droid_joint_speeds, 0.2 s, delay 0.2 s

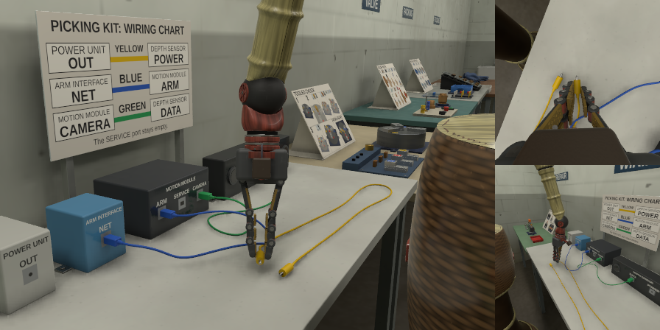R joints 11 27 50 89 24 23 -151, 471 -38 42, -9 18 -98, 89 46 0, 14. Torso joints 415. Base. Camera 95 666 405, 48 -84 -25, -87 -50 1

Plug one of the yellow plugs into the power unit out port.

[-0.33, 0.00, -0.20, 0.11, 0.20, -0.05, 1.22, 1.00, 0.000, 0.000, 0.000, 0.00]
